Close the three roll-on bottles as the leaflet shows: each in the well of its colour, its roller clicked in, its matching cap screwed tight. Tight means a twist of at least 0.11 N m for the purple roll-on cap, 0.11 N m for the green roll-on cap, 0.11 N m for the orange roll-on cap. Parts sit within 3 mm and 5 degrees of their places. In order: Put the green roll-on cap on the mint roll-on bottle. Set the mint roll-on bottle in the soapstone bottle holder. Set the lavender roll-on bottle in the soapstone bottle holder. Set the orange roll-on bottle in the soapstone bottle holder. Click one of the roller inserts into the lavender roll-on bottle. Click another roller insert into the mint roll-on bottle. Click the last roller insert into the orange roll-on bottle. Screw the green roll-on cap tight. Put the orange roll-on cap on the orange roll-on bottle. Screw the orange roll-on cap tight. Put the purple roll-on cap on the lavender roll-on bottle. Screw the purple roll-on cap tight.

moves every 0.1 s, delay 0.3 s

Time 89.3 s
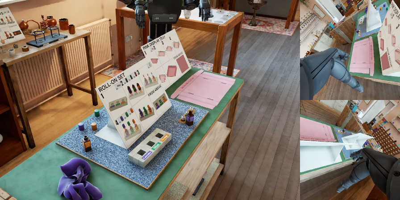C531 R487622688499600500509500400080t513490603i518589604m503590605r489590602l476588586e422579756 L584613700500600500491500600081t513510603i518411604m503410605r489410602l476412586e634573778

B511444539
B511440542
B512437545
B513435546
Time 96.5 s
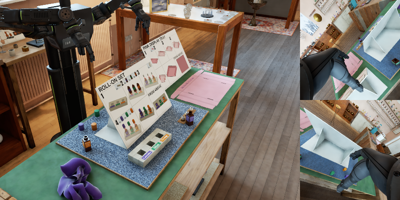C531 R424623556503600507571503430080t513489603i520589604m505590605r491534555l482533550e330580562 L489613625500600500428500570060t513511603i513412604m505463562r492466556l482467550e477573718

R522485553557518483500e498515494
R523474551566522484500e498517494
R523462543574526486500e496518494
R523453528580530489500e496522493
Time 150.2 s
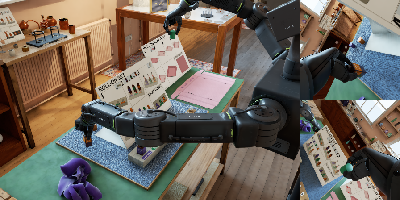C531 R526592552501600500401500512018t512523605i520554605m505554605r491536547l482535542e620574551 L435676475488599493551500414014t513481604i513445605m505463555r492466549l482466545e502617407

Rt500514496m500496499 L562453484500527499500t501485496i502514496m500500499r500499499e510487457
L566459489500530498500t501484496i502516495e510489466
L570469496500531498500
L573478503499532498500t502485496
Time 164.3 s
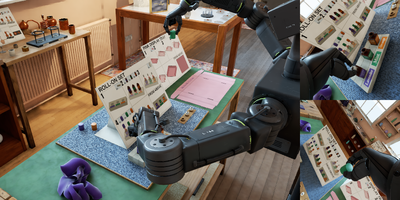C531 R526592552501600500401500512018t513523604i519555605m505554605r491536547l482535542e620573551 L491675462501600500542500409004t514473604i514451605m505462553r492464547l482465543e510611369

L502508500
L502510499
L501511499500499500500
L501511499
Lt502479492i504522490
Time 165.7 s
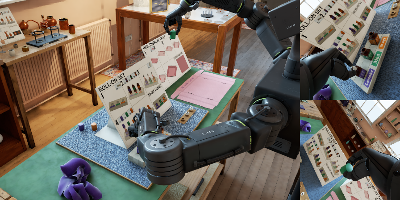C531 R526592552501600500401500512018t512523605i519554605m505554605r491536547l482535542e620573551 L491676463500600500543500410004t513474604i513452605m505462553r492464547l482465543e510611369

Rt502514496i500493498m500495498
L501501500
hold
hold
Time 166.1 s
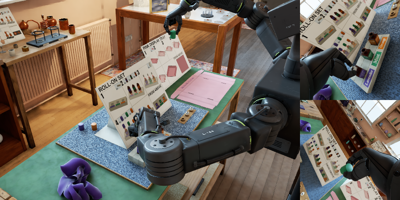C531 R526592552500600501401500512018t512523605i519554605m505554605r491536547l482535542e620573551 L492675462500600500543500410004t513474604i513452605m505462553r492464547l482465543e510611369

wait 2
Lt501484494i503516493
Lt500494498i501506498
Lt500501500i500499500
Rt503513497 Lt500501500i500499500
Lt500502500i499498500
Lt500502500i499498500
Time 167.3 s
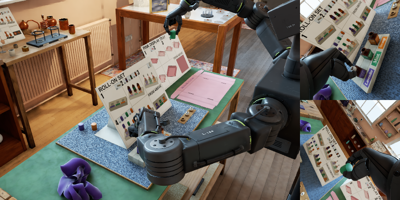C531 R526592552500600501401500512018t513523605i521554605m505554605r491536547l482535542e620573551 L492676462500600500543500410009t513477604i513449605m505462553r492464547l482465543e510611369

L502487500i499494500m500501506r500502505
L504478503m500500504r500501503l501501504
L508471508500501500500i500498500m500500503l500500503
L516471519m500500502r500500502
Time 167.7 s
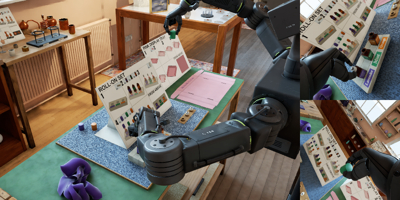C531 R526592552500600501401500512018t513523605i521554605m505554605r491536547l482535542e620573551 L492674462501600500543500410013t513479604i513444605m505463555r492464548l482466545e510611369

L525476531500502500500m500500502e489487527
L534484544500502500500m500500502l500500501
L541489554500503500500t500501500i500499500m500500502r500500502
L545495559500503500500m500500502
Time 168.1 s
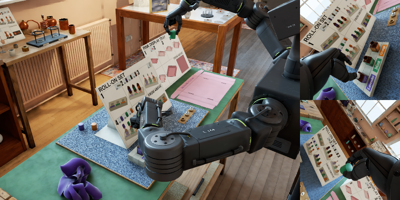C531 R526592552500600501401500512018t513523605i521554605m505554605r491536547l482535542e620573551 L495665466501600500543500409015t513480604i513441605m505463559r492466552l482466548e510609370

L546500560500503500500r500500502l501500501
L547505559e494500572
L546507559501502500500e500502573
L546510558501503500500l500501501e506505572
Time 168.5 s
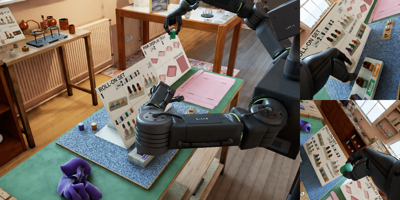C531 R526592552501600501401500512018t513523605i521554605m505554605r491536547l482535542e620574551 L508662485501600500540499408017t512481604i513440605m505464561r492466554l481466549e504605387

L546513558e512511572
L545517558501503501500e517515569
L545520557e523517568
L543524555501502500500e528520563
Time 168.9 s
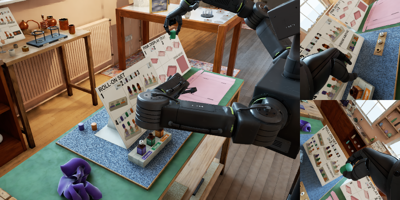C531 R526592552500600501401500512018t513523605i521554605m505554605r491536547l482535542e620573551 L524665507501600499537499407017t512481604i513440605m505463562r492466555l482467550e503606413

L541526553501502500500e532523558
L536528547e533523550
L530529538e530521539
L520525525502501501500e523519527
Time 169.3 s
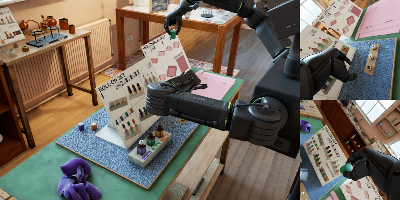C531 R526592552500600500401500512018t513523605i521554605m505554605r491536547l482535542e620573551 L539672527501600499534499406017t512481604i513440605m505463562r492466555l482467550e510611437

L511519513
L504511504
hold
hold
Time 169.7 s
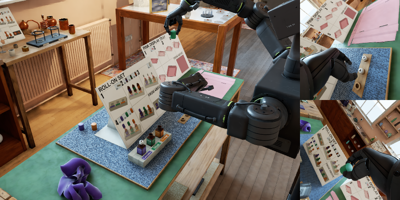C531 R527592552500600500401500512018t513523605i521554605m505554605r491536547l482535542e620573551 L549682541500600499533499406017t512481604i513440605m505463562r492466555l482467550e521618453

Rt501514496i498492497
hold
hold
hold
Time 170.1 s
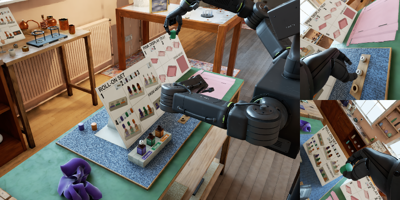C531 R526592552500600500401500512018t513523605i521554605m505554605r491536547l482535542e620573551 L549684541500600500533500405017t512481604i513440605m505463562r492466555l482467550e522620454

L499500498
L498500497
hold
hold
hold
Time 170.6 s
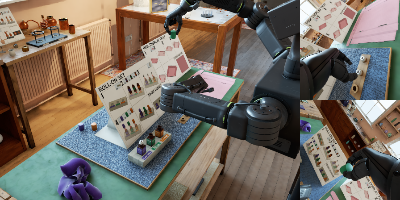C531 R526592552500600500401500512018t513523605i520554605m505554605r491536547l482535542e620573551 L549684541500600500533500405017t512481604i513440605m505463562r492466555l482467550e522620454

L501503499
L501508500
L501513500
L500516499
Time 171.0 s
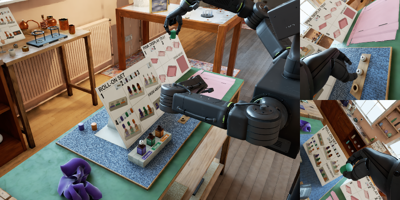C531 R526592552500600500401500512018t513523605i520554605m505554605r491536547l482535542e620573551 L549684541500600500533500405017t512481604i513440605m505463562r492466555l482467550e522620454

L500516498
L500514498t500498500i500503500
L500510499500500500500t500496500i500505500
L501507498i500505500
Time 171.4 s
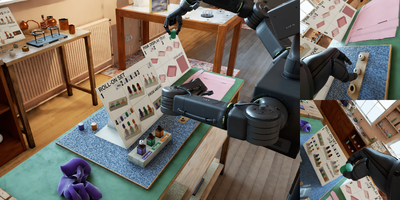C531 R527592552500600500401500512018t513523605i520554605m505554605r491536547l482535542e620573551 L549689541500600500533500405017t512481604i513440605m505463562r492466555l482467550e523623454

L501504498t500496500i500505500
L500502498t500497500i500506500
Lt500497500i500506500
Lt500497500i501506500
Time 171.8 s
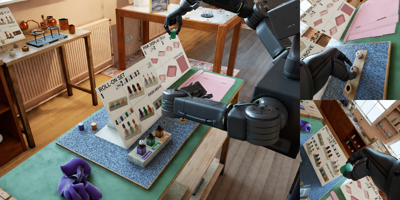C531 R526592552500600500401500512018t513523605i520554605m505554605r491536547l482535542e620573551 L549693541500600500533500405011t513478604i513444605m505463562r492466555l482467550e523626454

L500499499t500497500i501506500
Li501505498
Lt501489497i502513495m500500499r500500499l500500498
Rt500514496 Lt502480493i503519491m500500497r500500497l501500498
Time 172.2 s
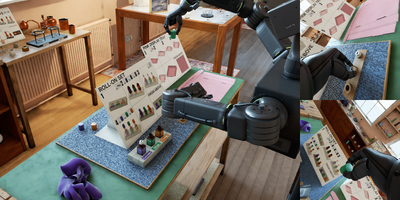C531 R526592552500600500401500512018t513523605i520554605m505554605r491536547l482535542e620573551 L549693541500600500533500405006t513475604i513449606m505463562r492466555l482467550e523626454

Lt503478491i504520491
L500498498t503477491i503521490m500500497l501499498
L500492498t504486496i498515494m500500497r500500498l501500498
L499485498t505492498i501510497r500500498
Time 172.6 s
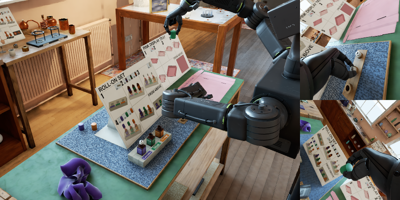C531 R526592552500600500401500512018t513523605i520554605m505554605r491536547l482535542e620573551 L549693541500600500533500405003t512473604i518452605m506463560r492466553l482467549e524626454

L497473494t504491497m500500497r500500498l500500498e493481497
L493464488r500500498l500500498
L483458475500501500500t501490497m500500498r500500498
L472458461t501488496i502512495m500500498r500500498l500500498
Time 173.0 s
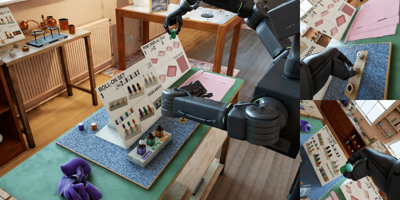C531 R527592552500600500401500512018t512523605i520554605m505554605r491536547l482535542e620573551 L549690541500600500533500406004t513474604i514451606m506463557r492466551l483467547e523625454

L463462449500502499500t501486495i503515494m500500498e464472448
L458467442499502499500t501483494i503517493m500499498r500499498l500499499
L456472438499502500500t501481493i503518492
L455477437499502500500t502480493i502520491
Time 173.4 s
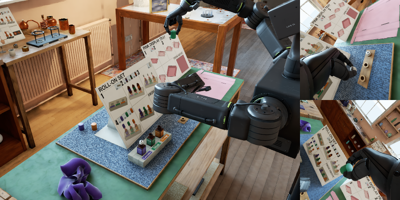C531 R527592552500600500401500512018t512523605i520554605m505554605r491536547l482535542e620573551 L542677532500600500532500405004t514474604i514451605m506463554r492466549l482467544e516616447

L454482436499502500500t503479492i503521490r499499499l500499499e482485424
L453487435499502499500e489489423
L453493435499502499500e496493425
L454500436499502500500e502500427
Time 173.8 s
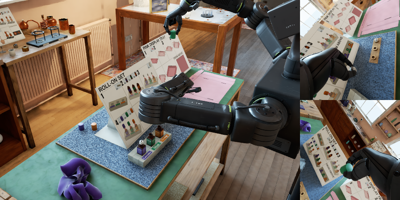C531 R526592552500600500401500512018t512523605i520554605m505554605r491536547l482535542e620573551 L527667511500600501530501405004t513474604i513452605m506462553r492465547l482466544e505608423

Rt502514496i499493498 L458507441499502500500e506503436
L464513449
L475516464
L486516479
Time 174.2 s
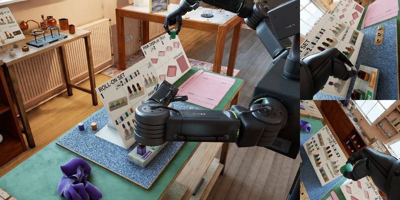C531 R526592552500600500401500512018t512523605i520554605m505554605r491536547l482535542e620573551 L511665489500600501527501404004t513473604i513452605m506462553r491465547l482465543e503606396

L494510491
Lt502485495i502515494r500499500
Lt502491498i502509497
hold
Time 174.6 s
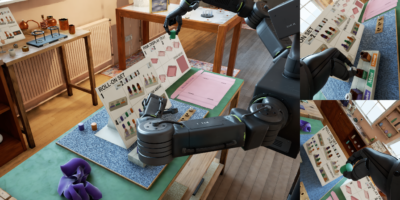C531 R526592552500600501401500512018t513523605i520554605m505554605r491536547l482535542e620573551 L502670477501600500526500404004t513473604i513452605m506462553r491465547l482465543e505608381

Li502510497
hold
hold
L502500501
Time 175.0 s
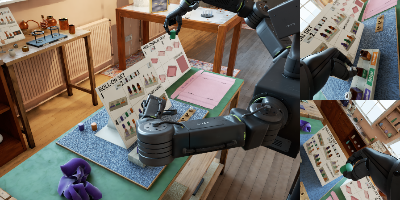C531 R526592552500600500401500512018t513523605i520554605m505554605r491536547l482535542e620573551 L502671476500600500527500404005t514474604i514451606m506462553r491464547l482465543e506609381

hold
hold
hold
hold
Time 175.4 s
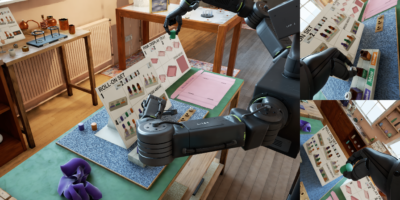C531 R526592552500600500401500512018t513523605i520554605m505554605r491536547l482535542e620573551 L502671476500600500527500404005t514474605i514451606m506462553r491464547l482465543e506609381

L501501500
L500503500
L500505500
L501506500
L501506500
L501506500
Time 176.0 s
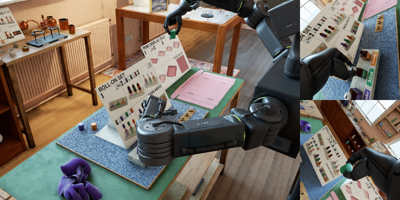C531 R526592552500600501401500512018t513523605i520554605m505554605r491536547l482535542e620573551 L502672477500600500527500404005t514474605i514451606m506462553r491464547l482465543e505609381

L501506500
L502505500
L501503500
Rt503514496
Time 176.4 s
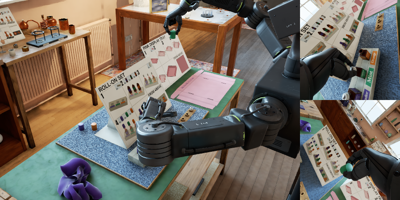C531 R526592552500600500401500512018t513523605i520554605m505554605r491536547l482535542e620573551 L502674477500600500527499404005t514474605i514451606m506462553r491464547l482465543e505610382

L501499500t501487496i501512495
Lt501486496i502513495
Lt501486495i502513495
hold
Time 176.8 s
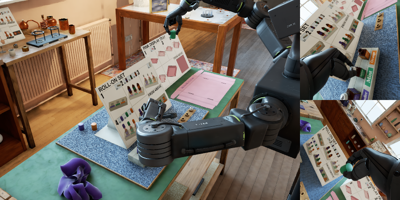C531 R526592552500600501401500512018t513523605i520555605m505554605r491536547l482535542e620573551 L502675477500600500527500404005t514474605i514451606m506462553r491464547l482465543e505610382

L501500499
hold
Re496505497 Lt501490497i501509497e500505500
Rt500514496 L501503499
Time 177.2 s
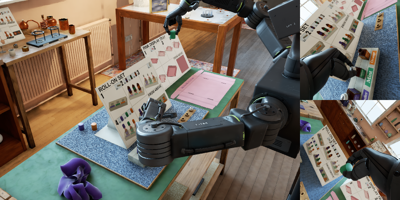C531 R526592552500600500401500512018t514523605i520555605m505554605r491536547l482535542e620573551 L502675477500600500527499404005t513474604i514452606m506462553r491464547l482465543e505610382

L501506499
L501508499t501487496i502512495
L501510499500500500500t502485495i503514494
L501511499t502483494i503516493
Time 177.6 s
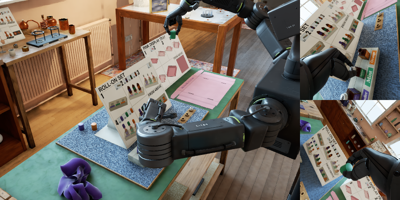C531 R526592552500600500401500512018t514523605i520555605m505554605r491536547l482535542e620574551 L502675477500600500527500404005t513474604i513451606m506462553r491464547l482465543e505612382

L500511499t502481494i503518493
Lt502480493i503521491
L501509499t502479492
L500505499i502521490
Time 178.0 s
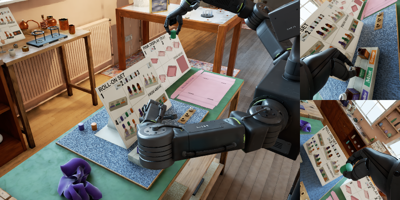C531 R527592552500600501401500512018t513523605i520555605m505554605r491536547l482535542e620574550 L502676477500600500526500404005t513474604i514452605m506462553r491464547l482465543e505612382

L499501499
L499498499
L500495499
L501495499
